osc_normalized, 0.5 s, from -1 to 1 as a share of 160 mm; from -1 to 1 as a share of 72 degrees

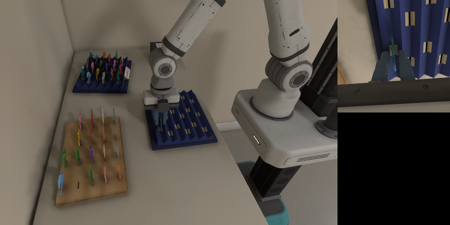R 500 5 66, 0 0 -100, -100 2 0, 16. Base. Camera 620 550 590, -20 -73 -65, -97 22 6

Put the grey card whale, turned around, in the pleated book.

[0.018, 0.005, 0.167, 0.000, 0.000, 0.000, 0.71, 0.000, 0.000, 0.000]
